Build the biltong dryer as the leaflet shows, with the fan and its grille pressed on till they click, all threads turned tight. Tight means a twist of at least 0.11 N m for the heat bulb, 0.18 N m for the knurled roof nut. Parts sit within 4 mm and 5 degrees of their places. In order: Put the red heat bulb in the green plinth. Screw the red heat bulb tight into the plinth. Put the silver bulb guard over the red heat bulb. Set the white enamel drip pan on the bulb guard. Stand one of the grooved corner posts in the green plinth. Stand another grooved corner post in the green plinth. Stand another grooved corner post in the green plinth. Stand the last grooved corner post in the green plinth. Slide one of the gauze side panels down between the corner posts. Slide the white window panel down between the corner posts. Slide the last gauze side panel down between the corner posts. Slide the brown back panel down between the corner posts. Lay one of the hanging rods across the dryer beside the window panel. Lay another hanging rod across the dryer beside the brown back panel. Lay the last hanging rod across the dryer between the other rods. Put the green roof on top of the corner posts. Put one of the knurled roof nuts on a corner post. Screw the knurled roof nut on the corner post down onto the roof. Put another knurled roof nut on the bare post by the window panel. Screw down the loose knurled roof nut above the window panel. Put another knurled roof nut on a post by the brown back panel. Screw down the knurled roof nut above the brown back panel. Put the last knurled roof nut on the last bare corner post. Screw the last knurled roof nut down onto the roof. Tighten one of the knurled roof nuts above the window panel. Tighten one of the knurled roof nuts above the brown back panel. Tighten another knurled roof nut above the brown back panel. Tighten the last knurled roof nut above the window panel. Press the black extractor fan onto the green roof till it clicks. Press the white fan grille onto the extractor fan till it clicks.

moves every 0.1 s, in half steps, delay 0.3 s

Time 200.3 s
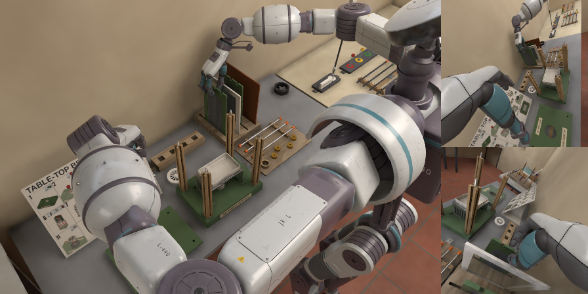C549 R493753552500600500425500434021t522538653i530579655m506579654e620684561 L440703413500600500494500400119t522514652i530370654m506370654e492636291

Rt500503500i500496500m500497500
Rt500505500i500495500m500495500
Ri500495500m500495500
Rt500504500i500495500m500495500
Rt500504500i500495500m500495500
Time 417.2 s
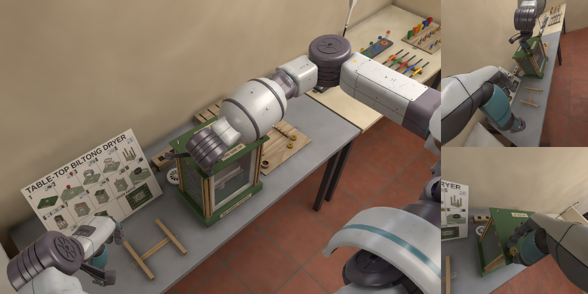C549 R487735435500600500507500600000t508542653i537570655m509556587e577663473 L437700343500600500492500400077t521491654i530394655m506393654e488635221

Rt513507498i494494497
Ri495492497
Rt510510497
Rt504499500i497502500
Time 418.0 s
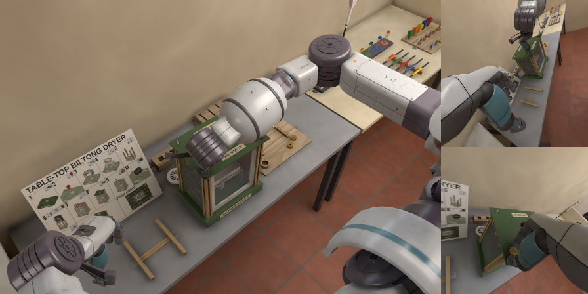C549 R487735435500600500507500600012t521535654i524578655m509556587e577663473 L437700343500600500492500400077t521491654i530394655m506393654e488635221

Rt484507500i515494500
Rt486509500i513492500
Rt494509500i506491499
Rt503510499i499490498
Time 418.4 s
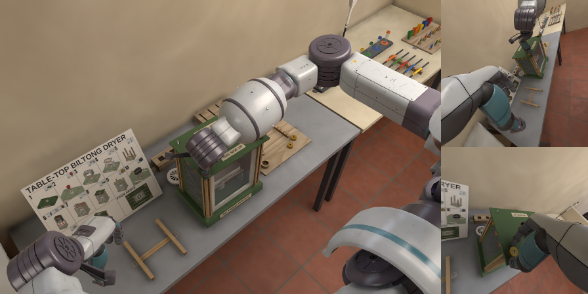C549 R487735435500600500507500600014t513533653i532580655m509556587e577663473 L437700343500600500492500400077t521491654i530394655m506393654e488635221

Rt508511499i494489497
Rt509506500i494493498
Rt509505500
Rt509504499i495495498
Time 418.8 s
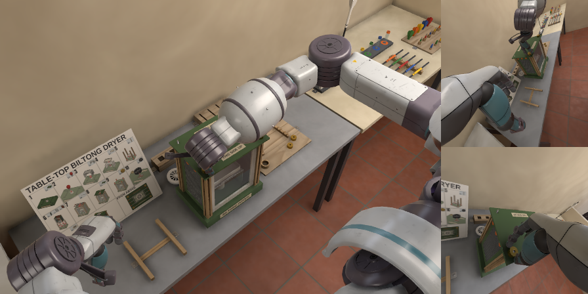C549 R487735435500600500507500600000t505544653i540569654m509556587e577663473 L437700343500600500492500400077t521491654i530394655m506393654e488635221

Rt510505499i495495498
Rt511505498i494495497
Rt512506498i493495497
Rt512507498i493494497
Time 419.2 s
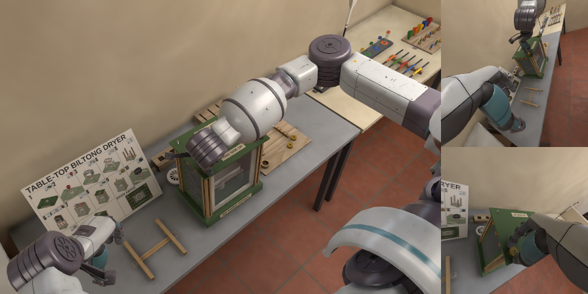C549 R487735435500600500507500600001t508542653i536571655m509556587e577663473 L437700343500600500492500400077t521491654i530394655m506393654e488635221

Rt512508498i494493498
Rt511509498i496492498
Rt505500500i496501500
Rt503497499i498503499
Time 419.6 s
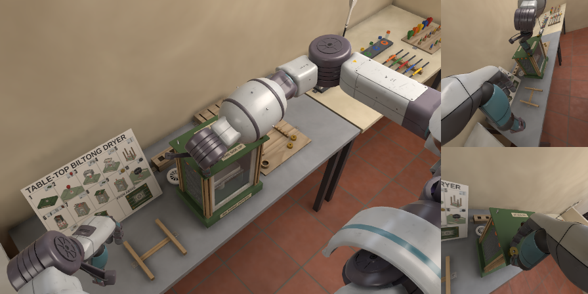C549 R487735435500600500507500600008t515537653i528575655m509556587e577663473 L437700343500600500492500400077t521491654i530394655m506393654e488635221

Rt501496499i499505499
Rt498497500i503503500
Rt491500500i509500500
Rt485505500i514495500
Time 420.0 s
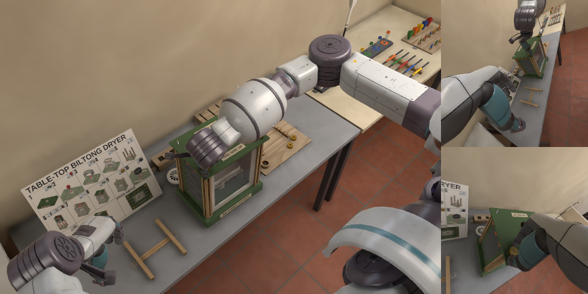C549 R487735435500600500507500600013t521534653i523579655m509556587e577663473 L437700343500600500492500400077t521491654i530394655m506393654e488635221

Rt485509500i515492500
Rt491509500i509492500
Rt499509500i501491499
Rt506510499i495489498
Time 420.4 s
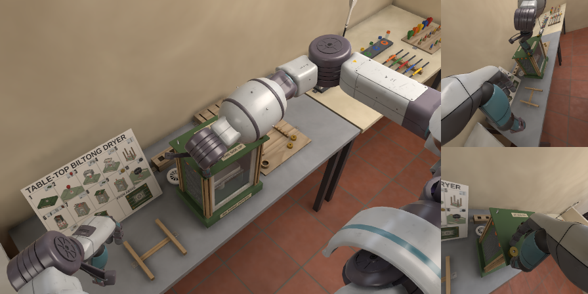C549 R487735435500600500507500600012t509535653i535578655m509556587e577663473 L437700343500600500492500400077t521491654i530394655m506393654e488635221

Rt509510499i494489497
Rt509506500i495494499
Rt509505500i495495498
Rt510504499i495495497
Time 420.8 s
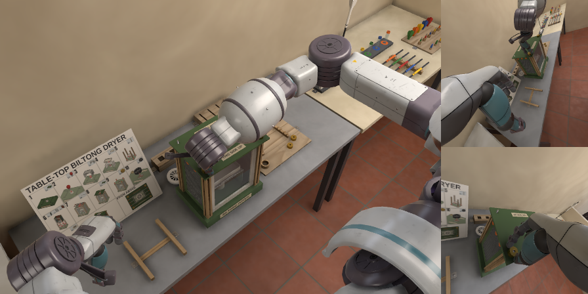C549 R487735435500600500507500600000t505544653i539569655m509556587e577663473 L437700343500600500492500400077t521491654i530394655m506393654e488635221

Rt511505499i494495497
Rt512505498i494495497
R500500500t512506498i493494497
Rt512507497i493493497
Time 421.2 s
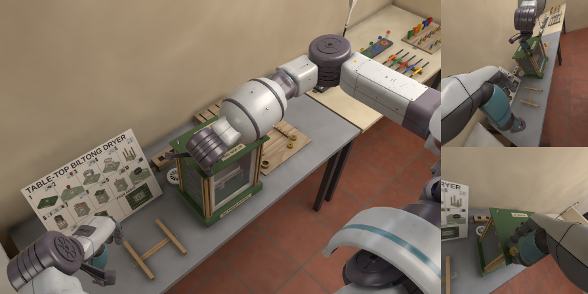C549 R487735435500600500507500600002t509541653i536571655m509556587e577663473 L437700343500600500492500400077t521491654i530394655m506393654e488635221

Rt511509497i494492497
hold
Rt503499500i498502500
Rt502496500i500505500
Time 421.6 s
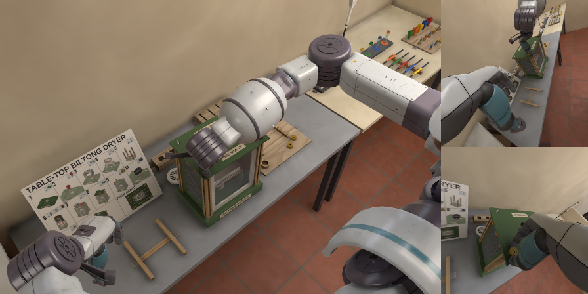C549 R487735435500600500507500600009t517536653i527576655m509556587e577663473 L437700343500600500492500400077t521491654i530394655m506393654e488635221

Rt500496500i501505500
Rt494498500i506502500
Rt487503500i512497500
Rt484508500i515493500
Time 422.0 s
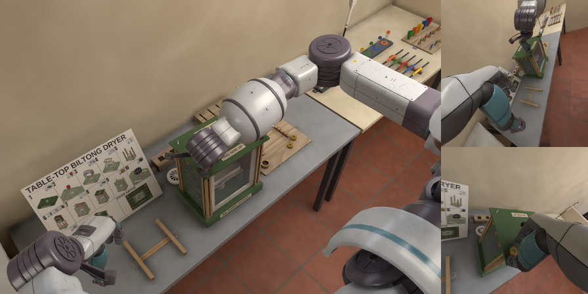C549 R487735435500600500507500600014t521533653i524579655m509556587e577663473 L437700343500600500492500400077t521491654i530394655m506393654e488635221

Rt488510500i512491500
Rt496509499i504492499
Rt504510499i497490498
Rt508510499i494489497
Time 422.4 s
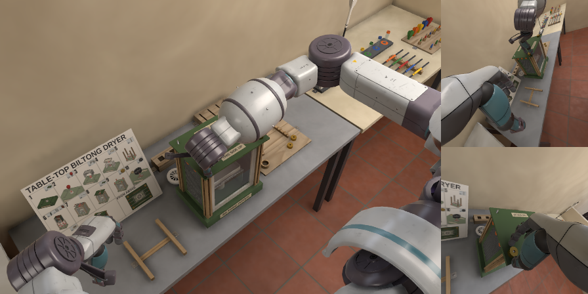C549 R487735435500600500507500600009t506537654i538576655m509556587e577663473 L437700343500600500492500400077t521491654i530394655m506393654e488635221

Rt509506500i495493498
Rt509505500
Rt509504499i495495498
Rt510505499i494495498
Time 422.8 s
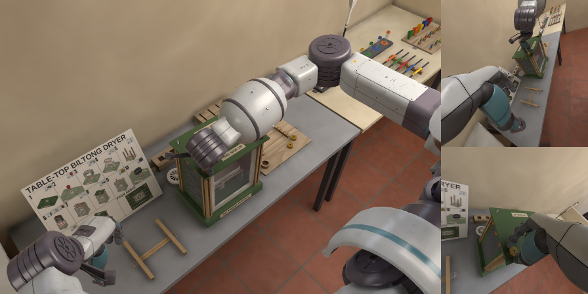C549 R487735435500600500507500600000t506544653i538569655m509556587e577663473 L437700343500600500492500400077t521491654i530394655m506393654e488635221

Rt511505498i493495497
Rt512506498i493495497
Rt513507498i494494497
Rt512508498i495493498
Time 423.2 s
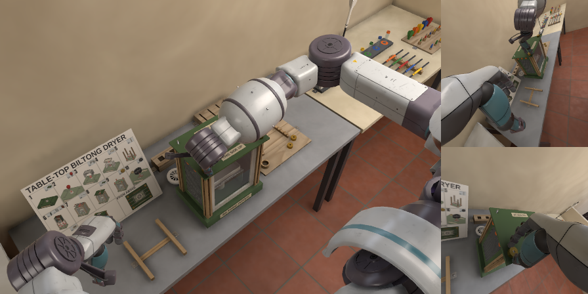C549 R487735435500600500507500600003t509540653i534572655m509556587e577663473 L437700343500600500492500400077t521491654i530394655m506393654e488635221

Rt510509498i496492498
Rt505499500i497501500
Rt503497499i499504499
Rt501496499i500505499
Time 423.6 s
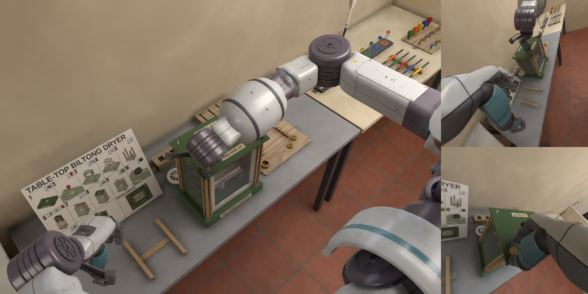C549 R487735435500600500507500600009t518536653i526576655m509556587e577663473 L437700343500600500492500400077t521491654i530394655m506393654e488635221

Rt497497500i504503500
Rt490501500i510499500
Rt484506500i514494500
Rt485509500i514491500
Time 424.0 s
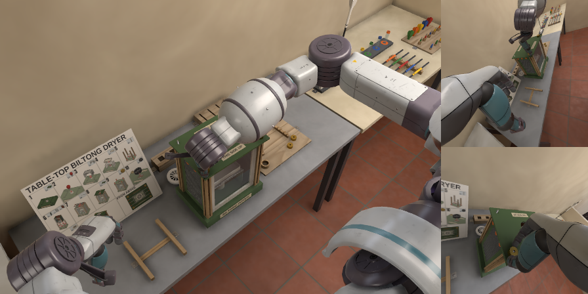C549 R487735435500600500507500600015t521533653i524581655m509556587e577663473 L437700343500600500492500400077t521491654i530394655m506393654e488635221

Rt492509500i507491500
Rt501510500i500491499
Rt507511499i494490497
Rt509510499i494490497
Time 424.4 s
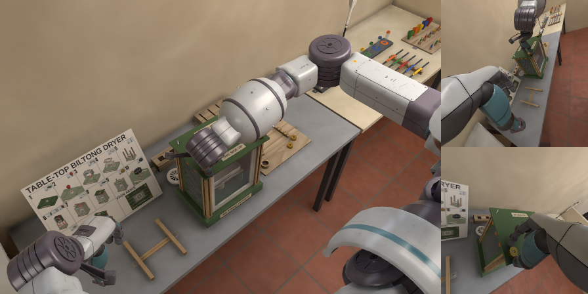C549 R487735435500600500507500600007t504538653i541575655m509556587e577663473 L437700343500600500492500400077t521491654i530394655m506393654e488635221

Rt509505500i495494499
Ri495495498
Rt510504499i494495497
R500502500t511505498i494495497
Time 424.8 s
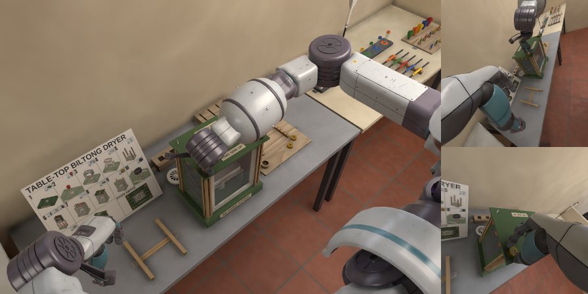C549 R487735435500600500507500600000t506544653i538569655m509556587e577663473 L437700343500600500492500400077t521491654i530394655m506393654e488635221

Rt513505498i494495497
Rt513506498i494494498
Rt512508497i494493497
Rt511509497i495492497
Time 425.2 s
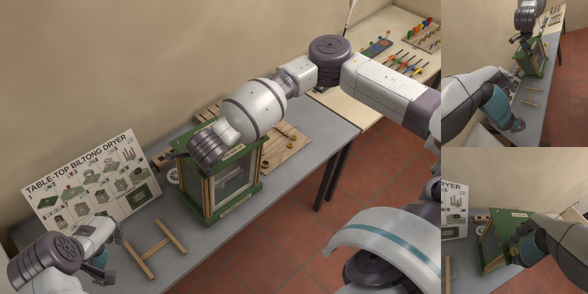C549 R487735435500600500507500600004t510540653i533573655m509556587e577663473 L437700343500600500492500400077t521491654i530394655m506393654e488635221

hold
Rt503498500i498503500
Rt501496500i499505500
Rt499496500i502504500
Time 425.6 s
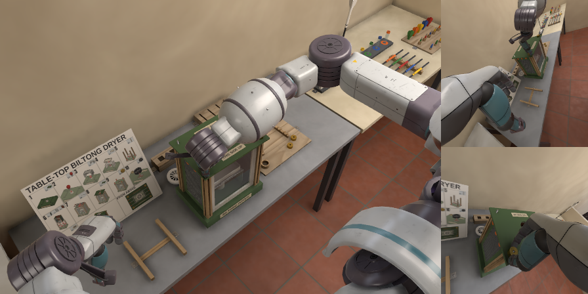C549 R487735435500600500507500600010t519536653i525576655m509556587e577663473 L437700343500600500492500400077t521491654i530394655m506393654e488635221

Rt492499500i507501500
Rt486504500i513496500
Rt484508500i515492500
Rt489509500i510492500
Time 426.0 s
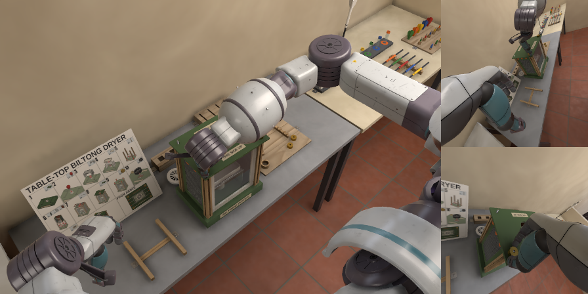C549 R487735435500600500507500600016t520532653i525581655m509556587e577663473 L437700343500600500492500400077t521491654i530394655m506393654e488635221

Rt498509500i503492499
Rt506510499i496490498
Rt509510499i494489497
Rt509506500i495494499
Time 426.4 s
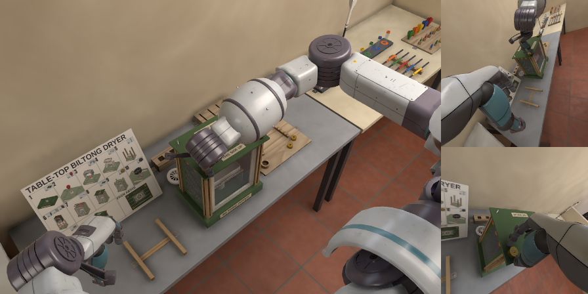C549 R487735435500600500507500600004t503540653i541573655m509556587e577663473 L437700343500600500492500400077t521491654i530394655m506393654e488635221

Rt509505500i495495498
Rt510504499
Rt510505499i494495497
Rt511505498i493495497
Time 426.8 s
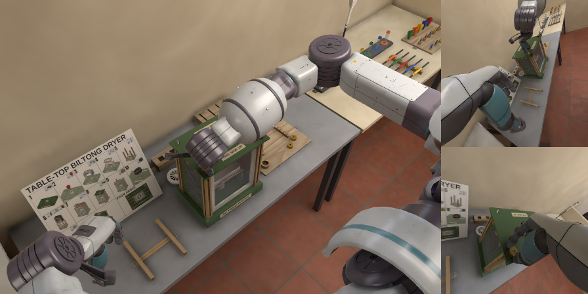C549 R487735435500600500507500600000t507543653i538569655m509556587e577663473 L437700343500600500492500400077t521491654i530394655m506393654e488635221

Rt512506498i493495497
Rt512507497i493494497
Rt512509497i495492497
hold
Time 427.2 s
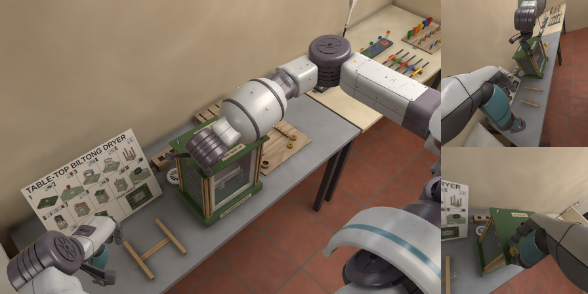C549 R487735435500600500507500600006t512539653i532574655m509556587e577663473 L437700343500600500492500400077t521491654i530394655m506393654e488635221

Rt504499500i498502500
Rt502496500i499505500
Rt501496500
Rt495498500i504502500
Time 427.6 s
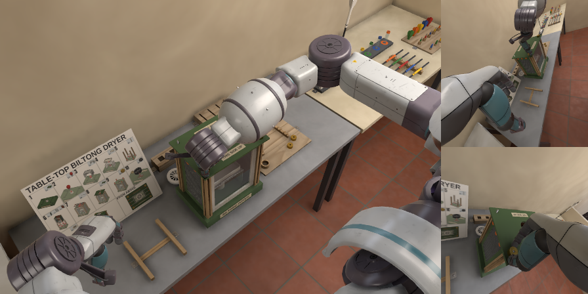C549 R487735435500600500507500600010t520536653i525576655m509556587e577663473 L437700343500600500492500400077t521491654i530394655m506393654e488635221

Rt488502500i511498500
Rt484507500i515494500
Rt486509500i513492500
Rt494509500i506491500
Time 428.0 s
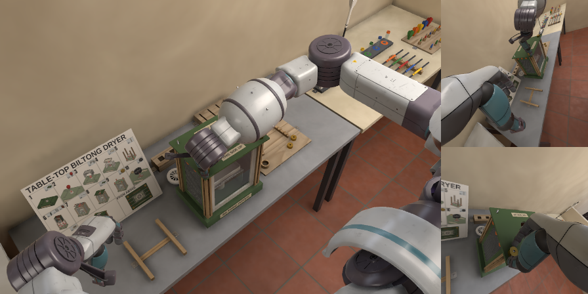C549 R487735435500600500507500600016t519532653i526581655m509556587e577663473 L437700343500600500492500400077t521491654i530394655m506393654e488635221

Rt502510499i498490498
Rt508511499i494489497
Rt510506500
Ri496494498
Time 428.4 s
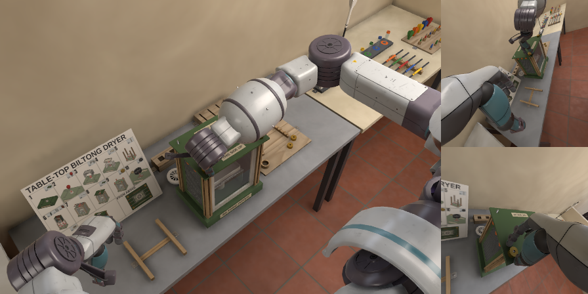C549 R487735435500600500507500600002t504542653i541572655m509556587e577663473 L437700343500600500492500400077t521491654i530394655m506393654e488635221

Rt509504499i495495498
Rt510504499i494495498
Rt511505498i493495497
Rt512506498i493495497
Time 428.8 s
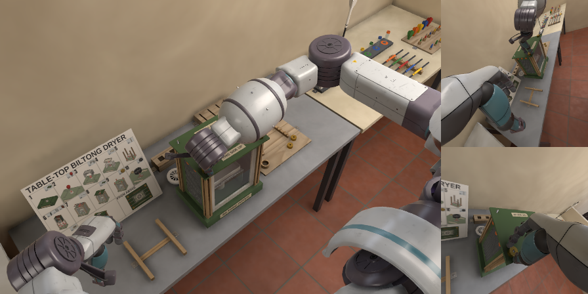C549 R487735435500600500507500600000t507543654i538569655m509556587e577663473 L437700343500600500492500400077t521491654i530394655m506393654e488635221

Rt512507498i493494497
Rt512508497i494493497
Rt511509497i496492497
Rt505500500i497501500
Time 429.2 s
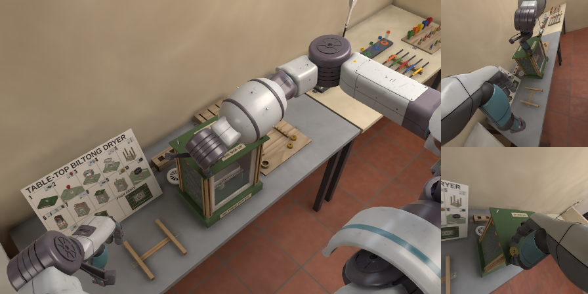C549 R487735435500600500507500600007t513538653i530575655m509556587e577663473 L437700343500600500492500400077t521491654i530394655m506393654e488635221

Rt503497500i499503500
Rt501496500i500505500
Rt498497500i503503500
Rt491500500i509500500
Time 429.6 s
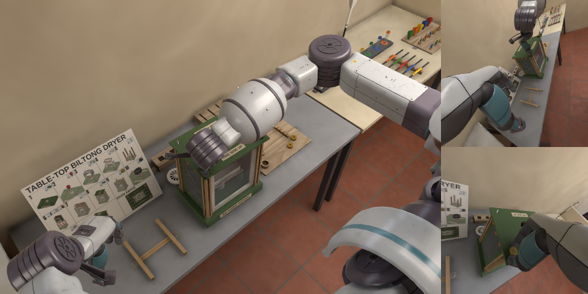C549 R487735435500600500507500600011t521535653i524578655m509556587e577663473 L437700343500600500492500400077t521491654i530394655m506393654e488635221

Rt485505500i514495500
Rt484509500i514492500
Rt490509500i508492500
Rt499510499i501491499
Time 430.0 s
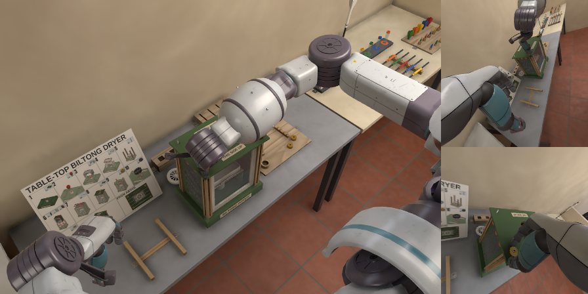C549 R487735435500600500507500600015t516533653i530580655m509556587e577663473 L437700343500600500492500400077t521491654i530394655m506393654e488635221

Rt506510499i495490498
Rt509510499i494490497
Rt509505500i495494498
Rt509504500
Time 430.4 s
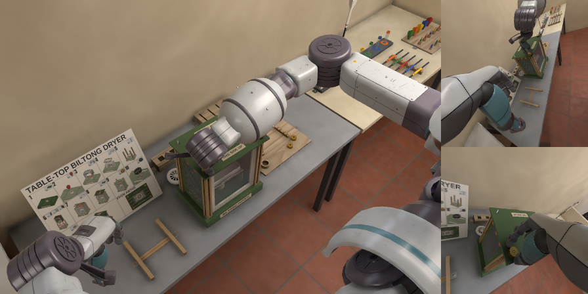C549 R487735435500600500507500600000t504543653i540570655m509556587e577663473 L437700343500600500492500400077t521491654i530394655m506393654e488635221

Rt510504499i495495497
Rt511505498i494495497
Rt512505498i493495497
R500500500t512506498i493494497
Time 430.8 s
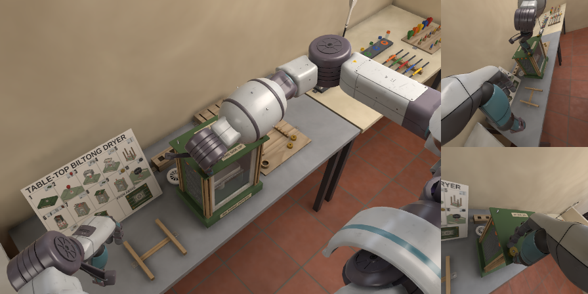C549 R487735435500600500507500600000t507543653i537570655m509556587e577663473 L437700343500600500492500400077t521491654i530394655m506393654e488635221

Rt512507498i494493497
Rt511509498i495492498
hold
Rt504499500i497502500
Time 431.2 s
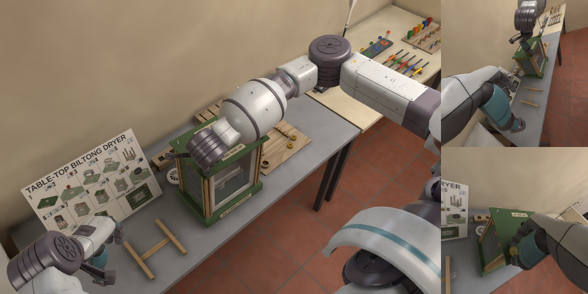C549 R487735435500600500507500600008t514537653i529575655m509556587e577663473 L437700343500600500492500400077t521491654i530394655m506393654e488635221

Rt502496499i499505499
Rt500496499i501505499
Rt494498500i506502500
Rt487503500i512497500
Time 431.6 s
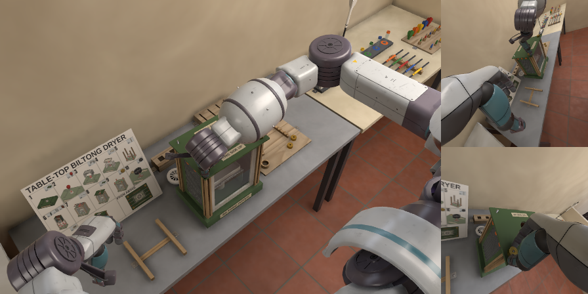C549 R487735435500600500507500600012t521535654i524578655m509556587e577663473 L437700343500600500492500400077t521491654i530394655m506393654e488635221

Rt484508500i515492500
Rt488510500i512491500
Rt496509500i504492500
Rt504510500i497491499
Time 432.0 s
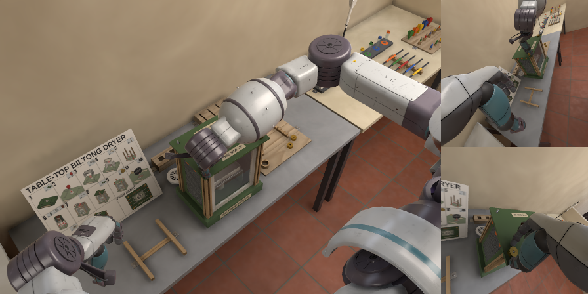C549 R487735435500600500507500600013t512534653i533579655m509556587e577663473 L437700343500600500492500400077t521491654i530394655m506393654e488635221

Rt508510499i493489497
Rt509506500i495493498
Ri496494498
Rt510504499i496495497
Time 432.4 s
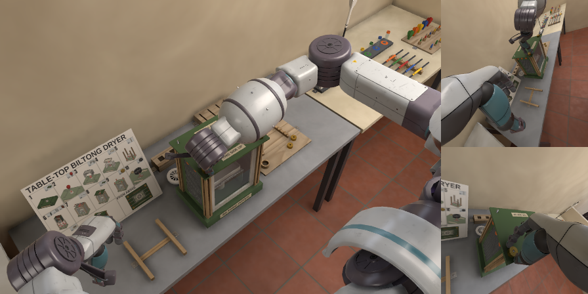C549 R487735435500600500507500600000t505544653i539569655m509556587e577663473 L437700343500600500492500400077t521491654i530394655m506393654e488635221

Rt510504498i494495497
Rt512504498i493495497
Rt512505498i493494497
Rt512507498i493494497
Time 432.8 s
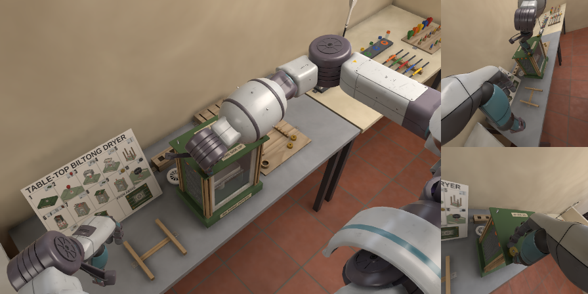C549 R487735435500600500507500600001t508542653i537571655m509556587e577663473 L437700343500600500492500400077t521491654i530394655m506393654e488635221

Rt511509498i494493498
Rt510510498
Rt505500500i497501500
Rt503497500i499504500
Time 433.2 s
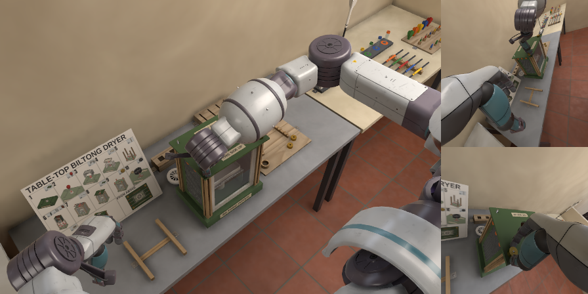C549 R487735435500600500507500600009t516537653i528575655m509556587e577663473 L437700343500600500492500400077t521491654i530394655m506393654e488635221

Rt502496499i500505499
Rt497497499i504503499
Rt490501500i510499500
Rt484506500i514494500
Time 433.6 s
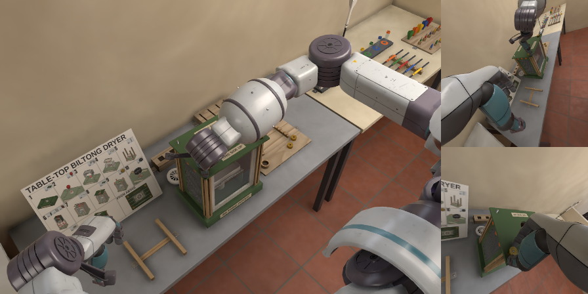C549 R487735435500600500507500600013t521534654i524579655m509556587e577663473 L437700343500600500492500400077t521491654i530394655m506393654e488635221

Rt485509500i514491500
Rt492509500i507492500
Rt501509500i499491499
Rt507510499i494490498
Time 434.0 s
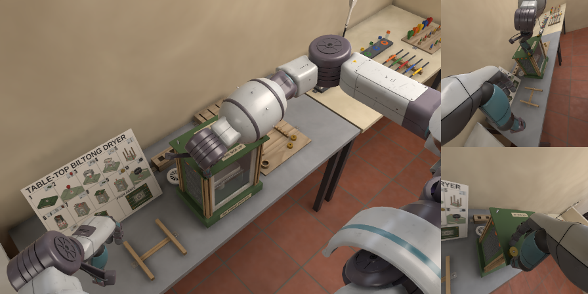C549 R487735435500600500507500600011t509536653i536577655m509556587e577663473 L437700343500600500492500400077t521491654i530394655m506393654e488635221

Rt509510499i494490497
Rt509505499i496494498
Ri496495498
Rt511504499i495495497
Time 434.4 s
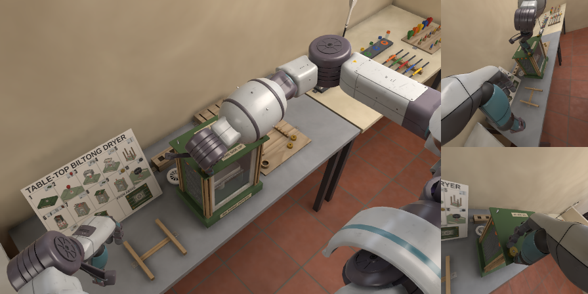C549 R487735435500600500507500600000t506544653i538569655m509556587e577663473 L437700343500600500492500400077t521491654i530394655m506393654e488635221

Rt511505499i494495497
Rt512505498i493495497
Rt512506498i493494498
Rt512508498i493493498
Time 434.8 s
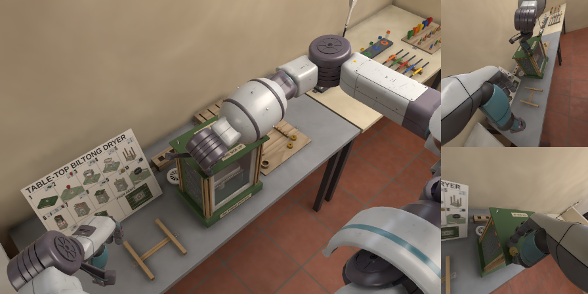C549 R487735435500600500507500600002t509541653i536571655m509556587e577663473 L437700343500600500492500400077t521491654i530394655m506393654e488635221

Rt511509498
Ri497491497
Rt503498499i498503499
Rt501496499i499505499
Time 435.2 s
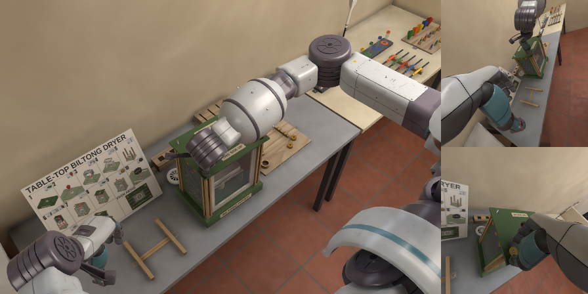C549 R487735435500600500507500600009t517536653i526576656m509556587e577663473 L437700343500600500492500400077t521491654i530394655m506393654e488635221

Rt499496500i502505500
Rt493499500i508501500
Rt486504500i513496500
R500502500t484509500i515492500
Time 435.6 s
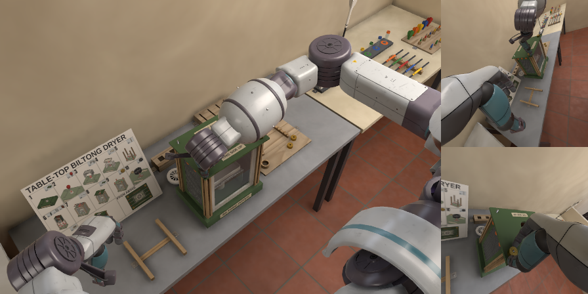C549 R487735435500600500507500600014t521533653i524580655m509556587e577663473 L437700343500600500492500400077t521491654i530394655m506393654e488635221

Rt489509500i510491500
Rt498509500i503491500
Rt506510499i496491498
Rt509510499i494490497
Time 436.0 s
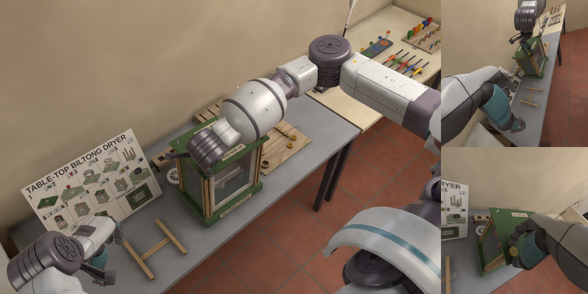C549 R487735435500600500507500600008t505537653i539575655m509556587e577663473 L437700343500600500492500400077t521491654i530394655m506393654e488635221

Rt509506500i495494498
Ri495495498
Rt510504499i495495498
Rt511504499i494495498
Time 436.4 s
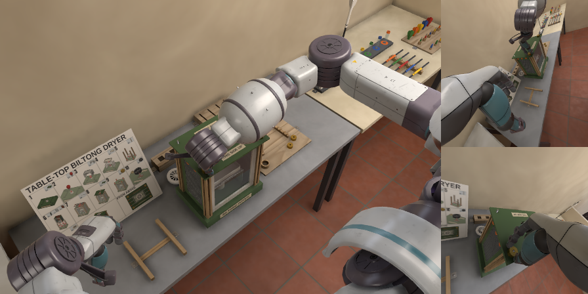C549 R487735435500600500507500600000t506544653i539569655m509556587e577663473 L437700343500600500492500400077t521491654i530394655m506393654e488635221

Rt512505498i494495497
Rt512506498i493495497
Rt512507498i493494497
Rt512508498i494493498
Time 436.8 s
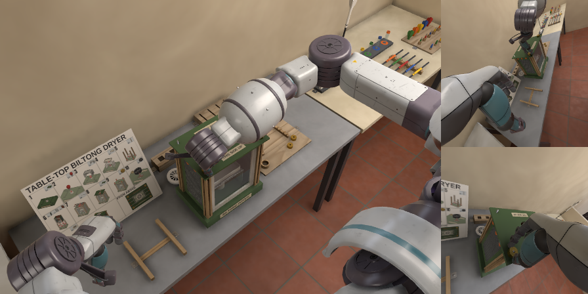C549 R487735435500600500507500600003t509540653i534572655m509556587e577663473 L437700343500600500492500400077t521491654i530394655m506393654e488635221

Rt511510498
Rt505499500i497502500
Rt503496500i499505500
Rt501496499
